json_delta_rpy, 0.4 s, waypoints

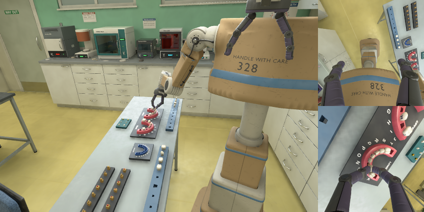R -159 -630 65, 26 -22 -94, 73 -59 35, 0, tips 0 -8 145, 0 8 146. L 280 -43 576, 0 0 -100, 0 -100 0, 126, tips 0 75 146, 0 -74 147. Base. Camera 839 -35 679, -77 -44 -46, -48 88 -3

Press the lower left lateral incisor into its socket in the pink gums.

{"right": {"position": {"x": -0.1, "y": -0.5, "z": -18.3}, "rotation": {"roll": -0.1, "pitch": 0.1, "yaw": 0.0}, "thumb": {"thumb_x": 0.0, "thumb_y": 24.1, "thumb_z": -14.1}, "index": {"index_x": 0.0, "index_y": -36.9, "index_z": -26.0}}, "left": {"position": {"x": 0.1, "y": 0.1, "z": 0.0}}}
